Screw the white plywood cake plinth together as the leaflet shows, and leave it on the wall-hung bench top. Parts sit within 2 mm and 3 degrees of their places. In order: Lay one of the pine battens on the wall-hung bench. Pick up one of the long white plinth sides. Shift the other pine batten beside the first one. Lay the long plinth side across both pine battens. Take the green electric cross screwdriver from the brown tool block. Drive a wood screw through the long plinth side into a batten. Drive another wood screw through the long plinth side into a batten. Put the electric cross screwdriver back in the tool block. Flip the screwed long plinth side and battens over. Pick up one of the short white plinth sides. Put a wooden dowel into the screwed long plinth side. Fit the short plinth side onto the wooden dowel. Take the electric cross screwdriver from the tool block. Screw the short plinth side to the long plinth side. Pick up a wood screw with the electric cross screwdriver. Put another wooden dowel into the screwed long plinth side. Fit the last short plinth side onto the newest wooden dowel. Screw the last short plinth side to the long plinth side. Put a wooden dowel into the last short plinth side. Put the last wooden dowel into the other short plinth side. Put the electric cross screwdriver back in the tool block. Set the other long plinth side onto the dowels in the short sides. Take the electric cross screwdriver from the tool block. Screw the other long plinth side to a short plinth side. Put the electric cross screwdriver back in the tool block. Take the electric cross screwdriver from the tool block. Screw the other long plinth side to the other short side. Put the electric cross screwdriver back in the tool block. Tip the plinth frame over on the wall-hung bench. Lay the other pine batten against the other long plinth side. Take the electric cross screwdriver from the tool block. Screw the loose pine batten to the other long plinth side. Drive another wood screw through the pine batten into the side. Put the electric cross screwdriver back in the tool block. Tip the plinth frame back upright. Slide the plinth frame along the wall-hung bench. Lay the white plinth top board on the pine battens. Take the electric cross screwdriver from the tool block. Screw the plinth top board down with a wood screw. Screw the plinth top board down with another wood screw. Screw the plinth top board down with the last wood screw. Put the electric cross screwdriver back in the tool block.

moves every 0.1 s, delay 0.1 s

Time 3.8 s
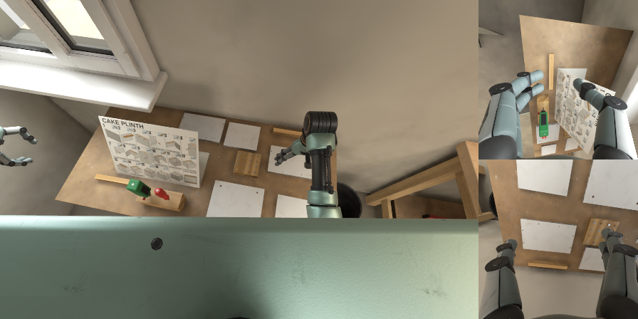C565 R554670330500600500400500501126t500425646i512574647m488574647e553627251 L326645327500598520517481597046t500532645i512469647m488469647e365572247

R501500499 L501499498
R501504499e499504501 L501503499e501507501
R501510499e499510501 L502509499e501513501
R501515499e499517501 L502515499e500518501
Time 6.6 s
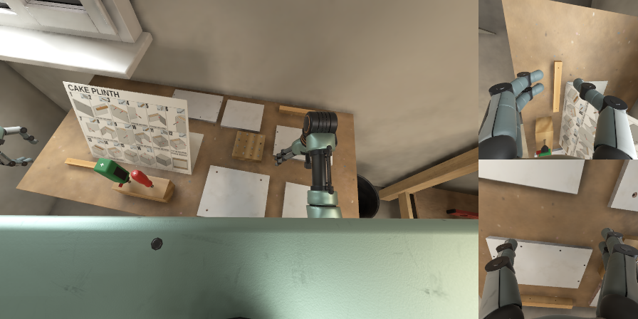C565 R554670329500600500400500501126t500425646i512574647m488574647e553627251 L326645327500598519517481597046t500532645i512469647m488469647e365572248

L510511501497500500500
L516519503495500500500
L520524505493500500500
L523528506492500500500
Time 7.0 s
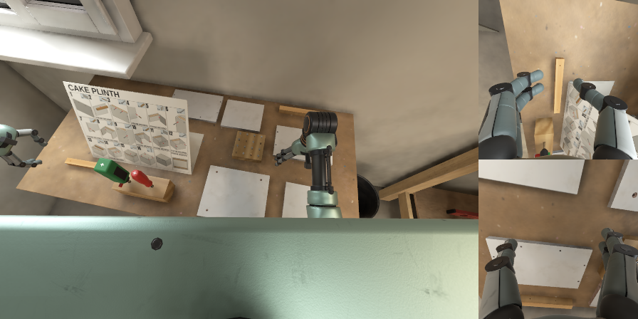C565 R554670330500600500400500501126t500425646i512574647m488574647e553627252 L330652328500599514517486598046t500532645i512469647m488469647e367578250

L523527506492500500500
L520523504493500501500
L516519503495500501500
R500499499 L512513502496500500500
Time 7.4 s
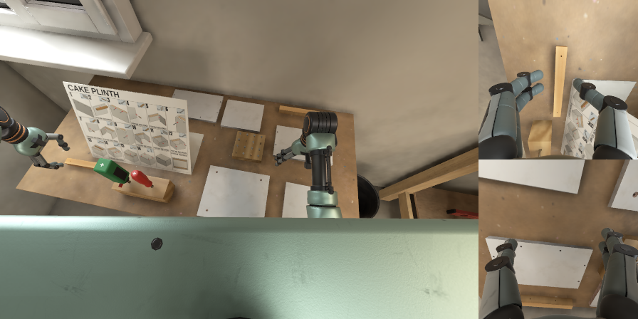C565 R554671329500600500400500501126t500425646i512574647m488574647e553627251 L339663330500600503517497598046t500532645i512469647m488469647e376591258

L508508501
L504503500
L502500499500500501500
hold
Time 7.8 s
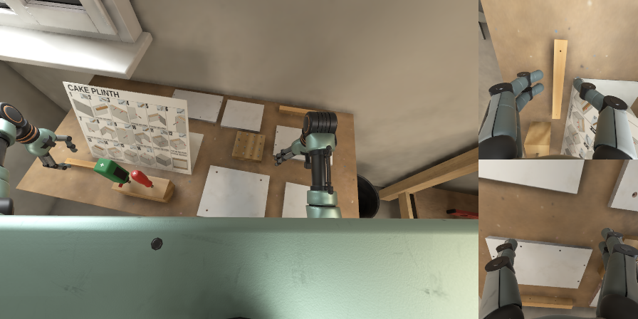C565 R554670329500600500400500501126t500425646i512574647m488574647e553627251 L341666331501600500517500599046t500532645i512469647m488469647e379594262

hold
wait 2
L500499499
hold
L500499499
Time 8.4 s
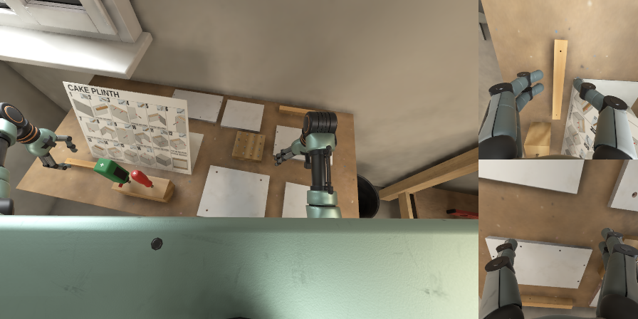C565 R554670329500600500400500501126t500425646i512574647m488574647e553627251 L341666331500600500517500598046t500532645i512469647m488469647e379594262

hold
hold
hold
L501504500
L500511500
